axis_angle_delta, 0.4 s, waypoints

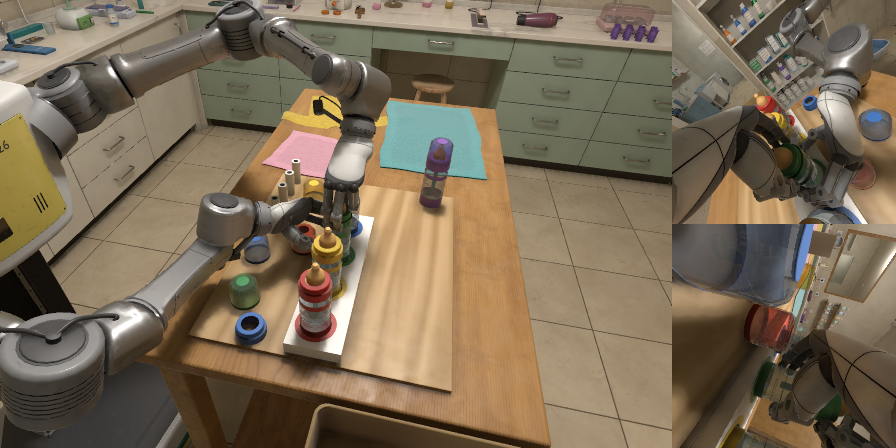R 665 238 931, 92 2 -39, -2 100 0, 51, tips 13 17 134, 25 85 136, 6 84 136, -11 83 132. L 669 238 1004, 0 -1 -100, -9 100 -1, 51, tips 13 -16 134, 26 -83 136, 7 -83 136, -11 -47 60. Base. Camera 858 -357 1499, -24 73 -64, 94 33 2

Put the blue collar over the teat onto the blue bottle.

right position: -4.7 -1.8 2.5; rotation: -0.51 0.86 -0.04 0.3; gripper: 7.5; thumb: -0.2 -1.2 0.0; index: 0.0 1.4 0.0; middle: 0.0 1.4 0.0; ring: 0.0 1.4 0.0
left position: -0.2 -0.8 5.1; rotation: 0.24 0.97 -0.03 0.2; gripper: 7.3; thumb: -0.2 1.0 0.0; index: 0.0 -1.4 0.0; middle: 0.0 -1.4 0.0; ring: 0.0 0.3 0.9
base: 0.0 0.0 0.0
